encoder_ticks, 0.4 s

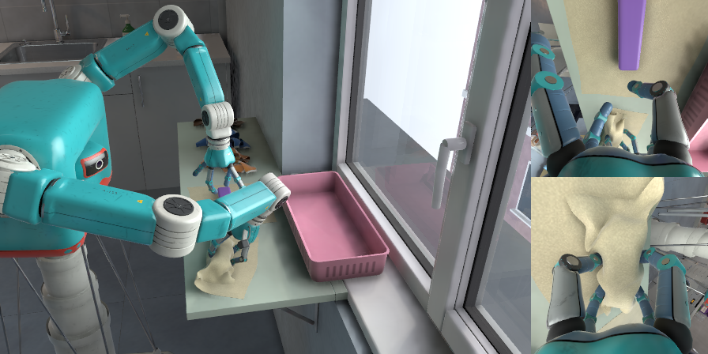R joints 74 24 -71 60 106 -101 -78, 433 -95 31, -57 7 -82, -49 77 41, 57, tips 0 -34 122, 37 0 123, 0 36 123, -35 0 123. L joints 122 36 -127 104 -57 44 115, 431 126 98, -1 0 -100, 64 77 -1, 35, tips 0 24 123, 96 0 109, 0 -24 123, -92 0 112. Torso joints 383. Base. Camera 465 -1093 768, 7 88 -47, 100 -8 -1
2889,2317,1239,2732,3251,904,1161,57,0,-34,122,37,0,123,0,36,123,-35,0,123,3436,2461,601,3236,1398,2551,3358,35,0,24,123,96,0,109,0,-24,123,-92,0,112,383,0,0,2048

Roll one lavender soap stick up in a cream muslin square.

2899,2238,1242,2537,3286,817,1063,42,0,-22,119,17,0,117,0,15,116,-13,0,115,3436,2461,601,3236,1398,2552,3357,35,0,24,124,96,0,109,0,-25,123,-96,0,108,383,0,0,2048
